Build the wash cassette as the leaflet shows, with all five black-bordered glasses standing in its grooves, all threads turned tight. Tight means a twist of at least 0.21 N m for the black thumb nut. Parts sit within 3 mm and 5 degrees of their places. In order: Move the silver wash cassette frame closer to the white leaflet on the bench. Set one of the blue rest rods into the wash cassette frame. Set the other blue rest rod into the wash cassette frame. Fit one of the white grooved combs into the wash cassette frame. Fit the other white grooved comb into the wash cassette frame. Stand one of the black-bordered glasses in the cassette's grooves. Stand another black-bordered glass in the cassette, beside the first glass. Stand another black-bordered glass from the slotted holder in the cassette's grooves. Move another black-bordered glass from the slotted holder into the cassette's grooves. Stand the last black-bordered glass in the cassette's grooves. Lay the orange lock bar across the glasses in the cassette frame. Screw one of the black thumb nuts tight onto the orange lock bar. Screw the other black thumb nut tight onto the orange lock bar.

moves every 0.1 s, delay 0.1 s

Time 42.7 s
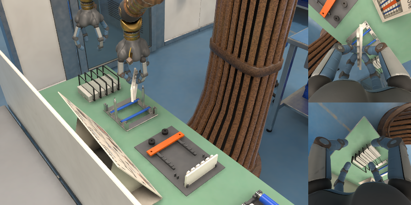C537 R422681608500600500564500423099t500441679i559500679m500559679r441500679e492621684 L477674521501600499423500437019t500520677i519499676m502481676r483502675e516544445

L486502520500532500500t501485491m489517489r516488490e478494524
L484510523500531500500t501485491e476503530
L481520527500529500500t501485491e477515533
L480531527500523500500t501485491e479524535
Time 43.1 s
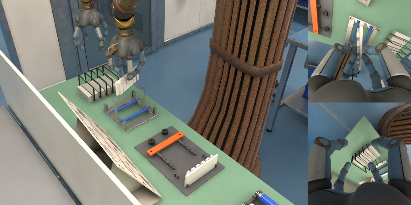C537 R422681608500600500564500423099t500441679i559500679m500559679r441500679e492621684 L469676530500600500402500480019t500520677i519499676m502481676r483502675e506543456

L481538526501517501500t501485491e483530534
L485539522501510501500t501485491m488517489e490536529
L488536518500505501500t502485491e499544521
L492528512t502485491r516487490e504537512
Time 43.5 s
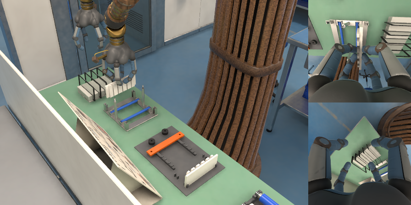C537 R422681608500600500564500423099t500441679i559500679m500559679r441500679e492621684 L461692542501600500400501507019t500520677i519499676m502481676r483502675e498555471

L496519507t502485491
L498509503t502485491
L500502501t502485491
Lt502485491m487517490
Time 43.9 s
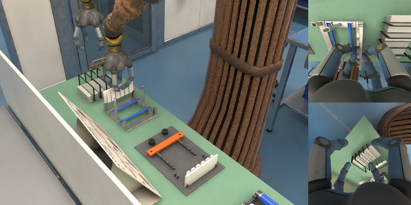C537 R422681608500600500564500423099t500441679i559500679m500559679r441500679e492621684 L457702546501600500400501509019t500520677i519499676m502481676r483502675e499567475

Lt502485491
Lt502485491
Lt502485491m487518489
L502498499t502485491r516486490
Lt502485491
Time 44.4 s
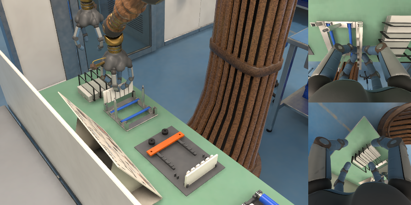C537 R422681608500600500564500423099t500441679i559500679m500559679r441500679e492621684 L457702546500600500400500509019t500519677i519499676m502481676r482502675e499567475

L502499499t502485491
Lt502485491
Lt502485491
Lt502485491
L502500499t502485491m486518489
L504503499501501501500t502485491
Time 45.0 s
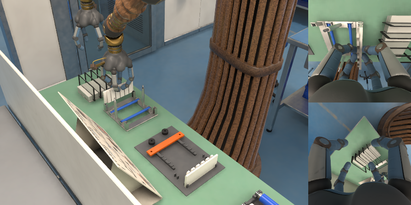C537 R422681608500600500564500423099t500441679i559500679m500559679r441500679e492621684 L458702545500600500400500509019t500519677i519499676m502481676r482502676e499566475

L504508499t502485491
L503511500t502485491r516485490
L502514500t502485491
L501517499t502485491r517485489
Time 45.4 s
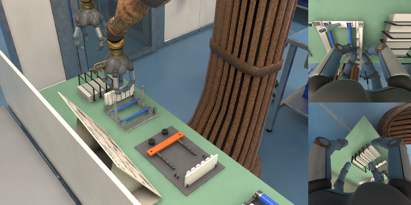C537 R422681608500600500564500423099t500441679i559500679m500559679r441500679e492621684 L458706545500600501400500510019t500519677i519498676m501481676r482502676e500569475

L501515500t502486491
L501510500t502485491
L501505499t502485491
L502502499t502486491
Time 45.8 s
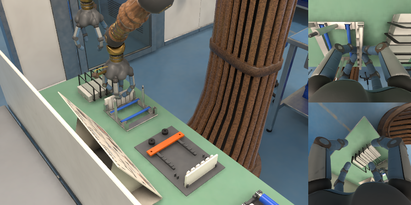C537 R422681608500600500564500423099t500441679i559500679m500559679r441500679e492621684 L458712545500600501400500510019t500519676i519498676m501481676r482502676e501574477

Lt502486491
L502500500t502485491
Lt502485491m486518489
Lt501492496i491504495m496509495r509496495
Lt500501500i499500500m500501500r501500500
L501499500i501500500m500499500r499500500
Lt500501500i502501500m499498500r498499500
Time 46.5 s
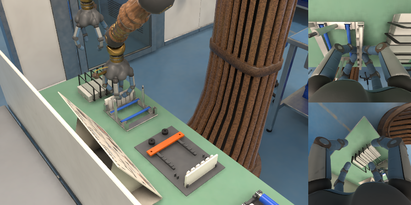C537 R422681608500600500564500423099t500441679i559500679m500559679r441500679e492621684 L458712545500600501400500510020t500520677i520498676m502481676r482503676e501574477

Lt500502500m499498500r498498500
Lt500503500i502501500m498497500r497498500
L502499499t500504499i504501500m498496500r496498500
Li504502500m498496500r496499500
Lt500501500i502501500m500498500r496499500
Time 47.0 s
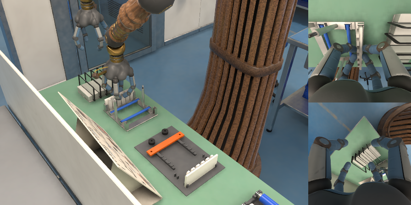C537 R422681608500600500564500423099t500441679i559500679m500559679r441500679e492621684 L458712545500600501400500510028t500524677i523498676m501477676r478502676e501574477

Li501500500
L501495499t500502501i503500501m500498501r497499501
L502489499t500503502i504501502m499496502r496499503e498491497
L506481493r496499503e499485490
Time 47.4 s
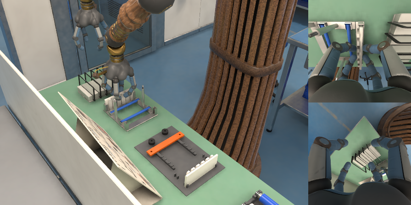C537 R422681608500600500564500423099t500441679i559500679m500559679r441500679e492621684 L458712545500600501400500510031t500526677i525499676m501475676r475501676e501574477

L513474485t500498499i497501499m499503499r502499499e504480478
L520471475t500501501i501501501m500499501r500500501e509476469
L525471469t500501501i501500501m500499501e513474465
L529475464e519478462
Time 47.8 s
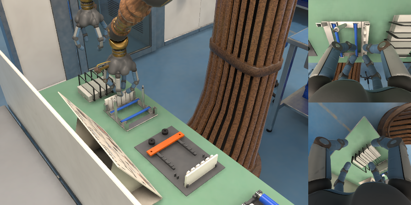C537 R422681608500600500564500423099t500441679i559500679m500559679r441500679e492622684 L463701539499600501400499510034t500527678i526500677m500474677r473500678e503565468

L531484461r499500500e532495456
L532492460e536502458
L533497459e533497464
L534500459500500499500e537500465
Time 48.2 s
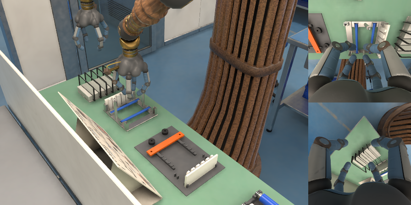C537 R422681608500600500564500423099t500441679i559500679m500559679r441500679e492622684 L476694523499600501400499510037t500529679i528500679m500472679r471500679e515560449

L534501458e544504464
L533500458e542499468
L533500458
L533500459
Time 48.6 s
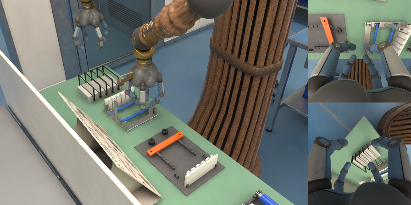C537 R422681608500600500564500423099t500441679i559500679m500559679r441500679e492621684 L490694504499600501400499510037t500529679i528500679m500472679r471500679e533559434

L533500459
L533500459
L533501458e551499478
L533503459e569516479
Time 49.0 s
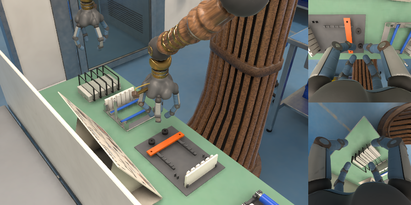C537 R422681608500600500564500423099t500441679i559500679m500559679r441500679e492621684 L504694486499600501400499510037t500529679i528500679m500472679r471500679e550553423

L533506459e572522485
L533509459e558510490
L532511460e539496493
L531512461e529491495
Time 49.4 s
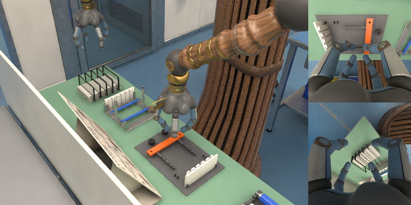C537 R422680607500600500564500423099t500441679i559500679m500559679r441500679e492621684 L519697468500600501400500510037t500529679i528500679m500472679r471500679e579559416

L530514462e526492496
L530514462e523492497
L529513465e520493498
L524511471e515496499
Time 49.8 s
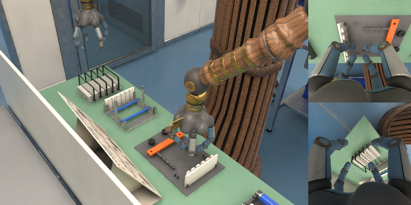C537 R422681608500600500564500423099t500441679i559500679m500559679r441500679e492621684 L532703451500600501400500510037t500529679i528500679m500472679r471500679e592555414

L517508479e511500500
L510504489e507503501
hold
L500499501
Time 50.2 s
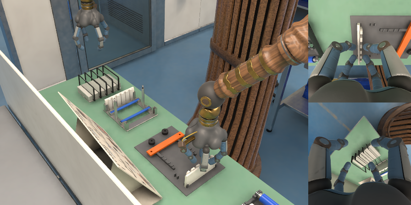C537 R422680607500600500564500423099t500441679i559500679m500559679r441500679e492621684 L540707441500600501400500510037t500529679i528500679m500472679r471500679e598554414

L500499501
hold
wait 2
L500499502
hold
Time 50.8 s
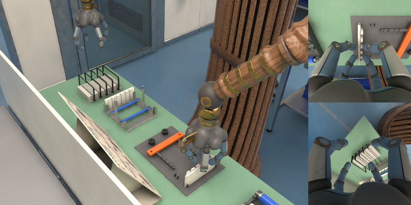C537 R422681607500600500564500423099t500441679i559500679m500559679r441500679e492621684 L540707441500600501400500510037t500529679i528500679m500472679r471500679e598554414

hold
hold
L500505501499500500500
L499511501498499499500
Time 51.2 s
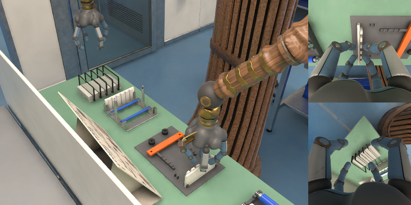C537 R422681607500600500564500423099t500441679i559500679m500559679r441500679e492621684 L539707441500600501400500510037t500529679i528500679m500472679r471500679e598554414

L499513502
L500512501t500497500i498500500m500502500r503500500e500514503
L501508500t500491500i492500500m500508500r508500500
L501504501t500498499i498500499m500502499r502500499
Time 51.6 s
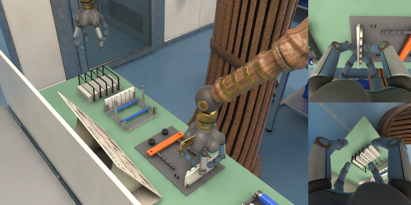C537 R422681607500600500564500423099t500441679i559500679m500559679r441500679e492621684 L539712441501600499400501509037t500528679i528500679m500472679r472500679e597560415

Lt500492496i489500495m500511495r511500495
Lt500487493i481500490m500519490r519500490
Lt500489496i485500494m500515494r515500494
Lt500490496i486502494m499514494r513499494
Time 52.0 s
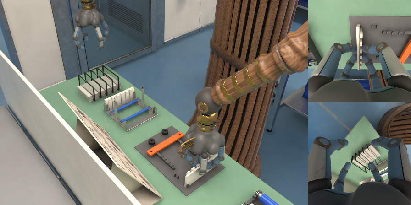C537 R422681607500600500564500423099t500441679i559500679m500559679r441500679e492621684 L539713441501600499400501509022t500521677i521499676m501479676r480501676e597561415

Lt500490495i486503493m497514493r513497494
Lt500489494i485504492m497515492r514497493
Li485504491r514497492
Lt500488493i484504491m497516491
L500498500r515496491
L500491501i483505490m496517490
L499484504t500487493r516496491
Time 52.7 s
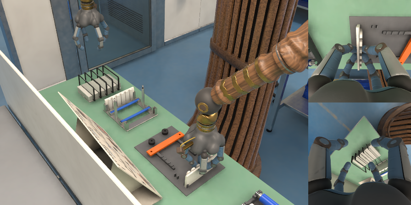C537 R422681607500600500564500423099t500441679i559500679m500559679r441500679e492621684 L539713441501600499400501509019t500520677i519498677m502481677r481502677e597561415

L492481513i482505490m496518490
L483480525t500486492i481506489m496519489r518495490
L475480535t500485491i479506487m495521487r520495488e481503501
L471482540e477507502
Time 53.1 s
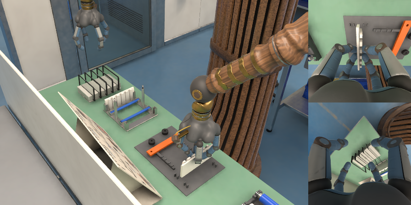C537 R422680607500600500564500423099t500441679i559500679m500559679r441500679e492621684 L534705448501600499400501509019t500520677i519498677m502481677r482502677e595557415

L469485543m495520488e470511504
L469488544i479507487r519494488e467514506
L469492544
L468496544
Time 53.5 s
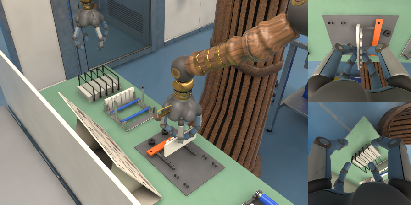C537 R422681607500600500564500423099t500441679i559500679m500559679r441500679e492621684 L520699467501600499400501509019t500520677i519498676m502481676r482502676e584562416

L468498544
L468499544
L468500544i479508487m494520488r519493488e462523519
L469501544
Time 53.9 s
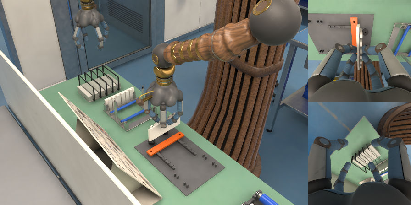C537 R422681608500600500564500423099t500441679i559500679m500559679r441500679e492621684 L505699486501600499400501509019t500520677i519498676m502481676r482502676e566570422

L469503543
L469504543
L471505541t501485491i479509487m493520488r519492488
L473505538
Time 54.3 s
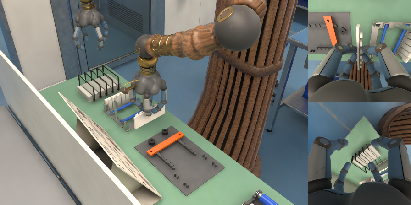C537 R422681608500600500564500423099t500441679i559500679m500559679r441500679e492621684 L491701505501600499400502509019t500520677i519498676m502481676r482502676e549580432

L480504528
L488502518
L495500508t501485491i479510487
hold
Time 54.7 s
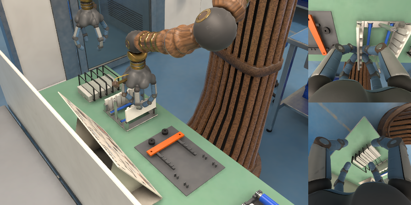C537 R422681608500600500564500423099t500441679i559500679m500559679r441500679e492621684 L482703516501600499400502509019t500520677i519498676m502481676r482502676e538585442

hold
hold
L501499500t501484491i479511487m492520488r519491488
hold
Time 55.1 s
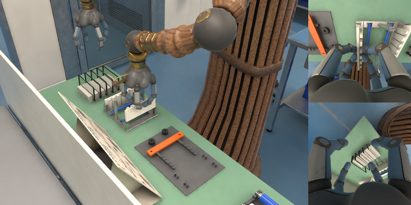C537 R422681608500600500564500423099t500441679i559500679m500559679r441500679e492621684 L482703516501600499400501509019t500520677i519499676m502481676r482502676e538585442

L501501500
L501503499501501501500
L502507499
L502511499501501500500t501484491i479512487m491520488r519490488
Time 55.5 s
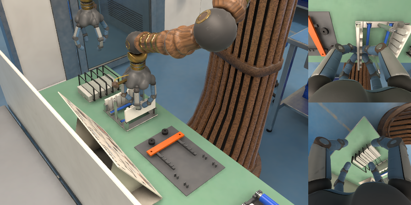C537 R422681608500600500564500423099t500441679i559500679m500559679r441500679e492621684 L482703516500600499400501510019t500520677i519499677m502481676r482501676e538586442

L502514500
L501516500
L501514500
L501510500t501484491i479513487m491520488r519489488
